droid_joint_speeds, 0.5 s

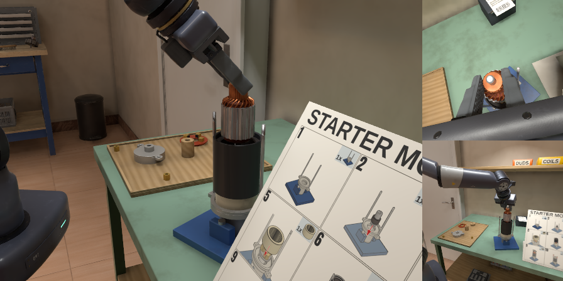R joints 20 13 80 33 58 127, 564 -77 268, 63 26 -74, 37 -93 -1, 27. Torso joints 423. Camera 577 -656 394, -9 93 -35, 100 9 -1

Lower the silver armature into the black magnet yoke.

[0.00, 0.00, 0.06, 0.02, -0.06, -0.04, 1.00, 0.000]
